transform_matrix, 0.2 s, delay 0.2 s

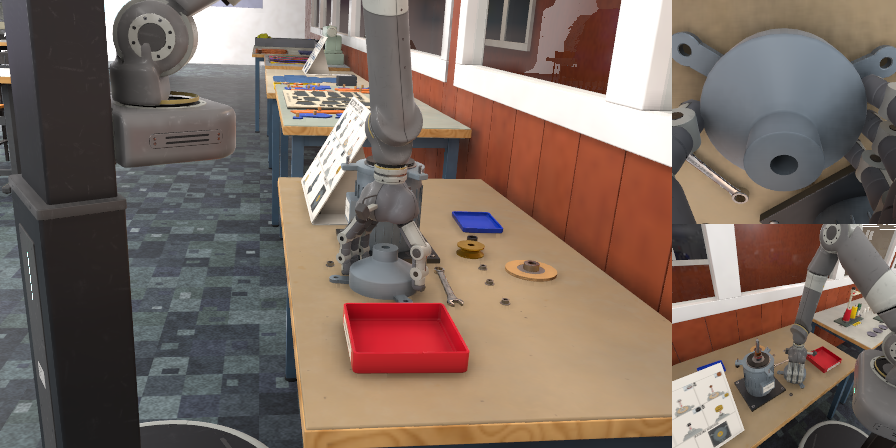R 427 -159 34, 1 1 -100, -30 95 1, 124, tips 0 -75 176, 30 67 178, 0 72 178, -30 65 179. Base. Camera -317 -1035 488, 55 77 -31, 82 -57 4
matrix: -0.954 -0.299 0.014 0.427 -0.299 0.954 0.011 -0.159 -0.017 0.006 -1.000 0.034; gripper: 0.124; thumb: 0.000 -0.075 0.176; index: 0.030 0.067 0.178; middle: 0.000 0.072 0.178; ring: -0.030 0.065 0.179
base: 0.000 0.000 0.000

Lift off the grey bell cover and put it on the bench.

matrix: -0.954 -0.300 0.015 0.426 -0.300 0.954 0.010 -0.159 -0.017 0.005 -1.000 0.033; gripper: 0.133; thumb: 0.000 -0.080 0.176; index: 0.030 0.072 0.178; middle: 0.000 0.077 0.178; ring: -0.030 0.070 0.179
